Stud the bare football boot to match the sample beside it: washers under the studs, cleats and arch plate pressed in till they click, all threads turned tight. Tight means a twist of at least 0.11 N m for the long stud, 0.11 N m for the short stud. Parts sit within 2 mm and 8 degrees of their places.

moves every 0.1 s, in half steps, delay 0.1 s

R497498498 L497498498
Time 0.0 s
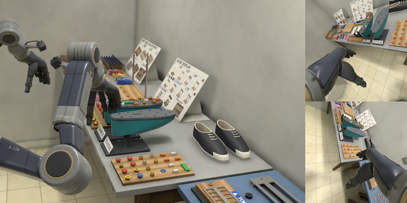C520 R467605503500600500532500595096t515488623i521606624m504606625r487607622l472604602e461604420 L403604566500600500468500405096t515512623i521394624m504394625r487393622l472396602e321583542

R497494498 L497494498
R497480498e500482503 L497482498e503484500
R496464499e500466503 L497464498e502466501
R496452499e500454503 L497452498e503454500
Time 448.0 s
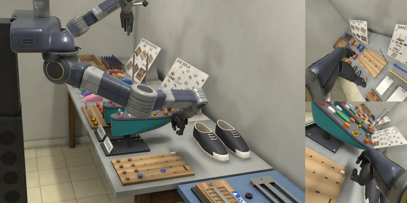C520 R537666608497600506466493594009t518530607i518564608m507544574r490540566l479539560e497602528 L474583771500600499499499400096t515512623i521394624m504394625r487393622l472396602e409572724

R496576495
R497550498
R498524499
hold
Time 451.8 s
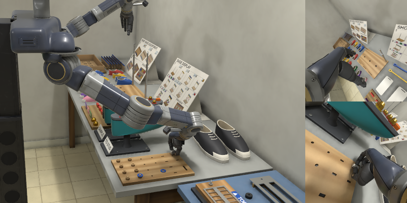C520 R536687608498600506465494594000t518534606i519556608m507544564r491541558l479541552e495612534 L474583771500600499499499400096t515512623i521394624m504394625r487393622l472396602e409572724

R495428494m500499503l500499502e507462476
R494412491t500502499m500499503r500500502e508452471
R493402493i500497499m500500501e507450473
R493398493502500501500t500503499m500501499r500500499l500501499e504450473
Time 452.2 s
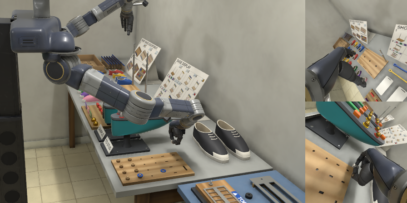C520 R536672607498600506465494594000t518534606i519556608m507544567r490542560l478540554e496605527 L474582771500600499499499400096t515512623i521394624m504394625r487393622l472396602e409572724

R493398493t500504498i501496498m500501498r500501498e503450478
R487400501e503452485
R480406515t501503499i501496499m500500499l501500499e507456497
R468426538e509460509
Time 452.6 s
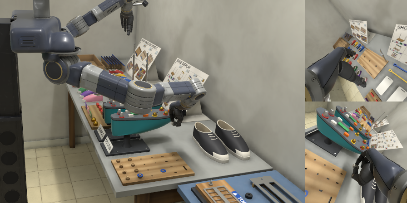C520 R534650606498600506465493594001t518535606i519556608m507545566r490542558l478541553e497594522 L474582771500600499499499400096t515512623i521394624m504394625r487393622l472396602e409572724

R456456565e513478527
R449480582t500503499i500498499m500500501e517490542
R448494586502500501500t500502499r500499501l500500501e518492550
R452504581m500499503r500499502l500499502e516498550
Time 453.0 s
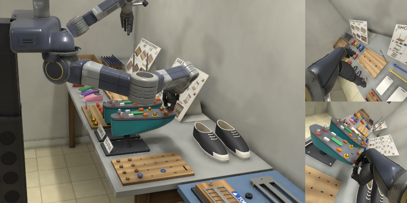C520 R526640619498600506465493594001t518534606i519555608m507544565r490542558l479541552e499588526 L474582771500600499499499400096t515512623i521394624m504394625r487393622l472396602e409572724

R455514573t500501500i500499499m500499503r500499503l500499503e512502548
R466522552m500500503r500499503e508512537
R484526523m500500503r500500503l501500502e504516522
R495522504r500500502l501500502
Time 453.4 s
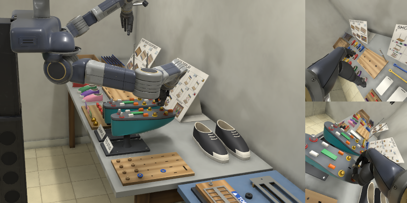C520 R517642635497600506465493594001t518534607i519556608m507543569r490541561l478540555e502588536 L474583771500600499499499400096t515512623i521394624m504394625r487393622l472396602e409572724

R498512496t500502499
R498502496i500498499
hold
Rt500503499r500500499l500500499
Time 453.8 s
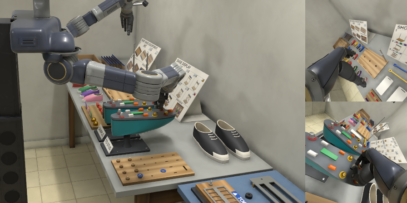C520 R516646635497600507466493594001t518534607i519556608m507543571r490541563l479540557e502590537 L474582771500600499499499400096t515512623i521394624m504394625r487393622l472396602e409572724

Rm500500499
hold
Rr500500499l500500499
Rm500500499
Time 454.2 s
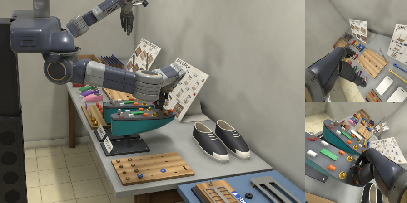C520 R516646636497600507465493594000t518534607i519556608m507543570r490541562l479540556e502590537 L474583771500600499499499400096t515512623i521394624m504394625r487393622l472396602e409572724

hold
R500504497499502502500
R500512497499504504500
R500518497498506506500
R500518497499506504500
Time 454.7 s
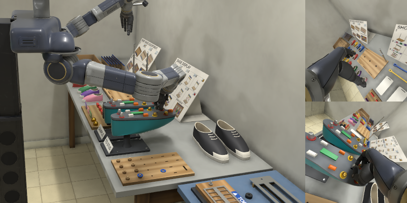C520 R516647636495600506468493594000t518534607i519556608m507543569r490541561l478540556e502590537 L474583771500600499499499400096t515512623i521394624m504394625r487393622l472396602e409572724

R500516497
R500514497t500502499
R500510497500500500500
hold
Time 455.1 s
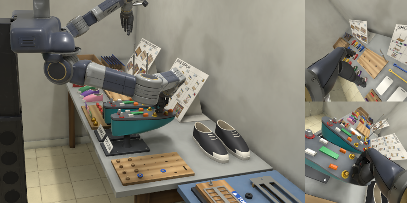C520 R516651636494600506470492595000t518534607i519556608m507543569r490541561l478540556e502593537 L474583771500600499499499400096t515512623i521394624m504394625r487393622l472396602e409572724

Rm500500501
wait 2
R498502496t501504498i501497498r500500501l500500501
R498504496t501509496i501492496m500500499r499500500
R500506497t502515492i503487492m500501498r500501498l500501499
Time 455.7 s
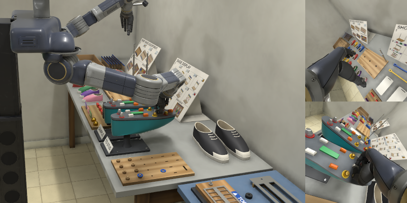C520 R516651636494600506470493595000t518534607i519556608m507543570r490541562l478540556e502593537 L474583771500600499499499400096t515512623i521394624m504394625r487393622l472396602e409572724

R498506499t502517490i503484490m500500497l501501498
R498508499m500500497r500501497l501501498
R500512497m500500497r500501497l501501498
R498516496i503484490m500500497l500501498
